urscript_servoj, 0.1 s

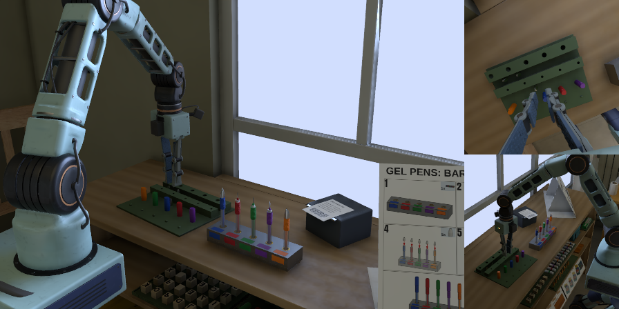R joints -16 29 -2 101 1 50 28, 507 118 96, -1 -1 -100, -26 -97 1, 20. Torso joints 283. Camera -509 -759 644, 78 52 -34, 56 -83 -1
servoj([-0.2724, 0.5061, -0.0357, 1.7698, 0.0157, 0.8729, 0.4921])
rq_move(218)
set_torso([0.283])

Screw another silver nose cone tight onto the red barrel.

servoj([-0.2761, 0.5433, -0.0075, 1.7637, 0.0030, 0.8291, 0.4241])
